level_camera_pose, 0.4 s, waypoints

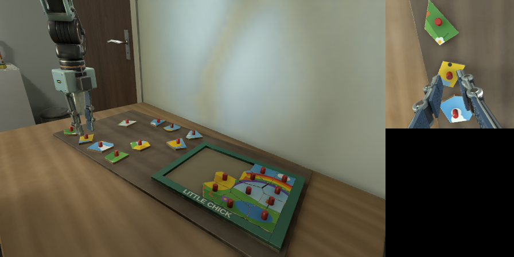R -341 280 613, 0 100 0, 50 0 87, 28. Base. Camera 1061, 2 41 91, 100 -4 0
R415570403500600500550500587028 B500500500

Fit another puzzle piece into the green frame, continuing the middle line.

R415574403500600500550500586028
